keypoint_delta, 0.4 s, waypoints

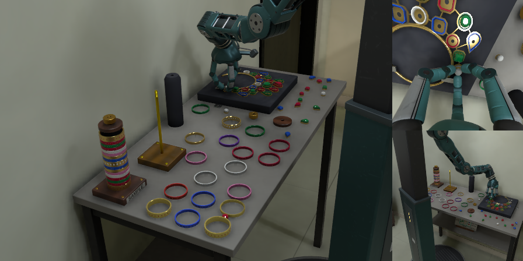R 73 690 1520, 0 100 1, -70 1 -72, 15, tips 0 -14 151, 15 8 153, -15 9 152. Base. Camera 739, -2 49 87, 100 5 0

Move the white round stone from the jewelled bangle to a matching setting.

R500495500503501504496501496t500495501i501501500m499500500 B500500500
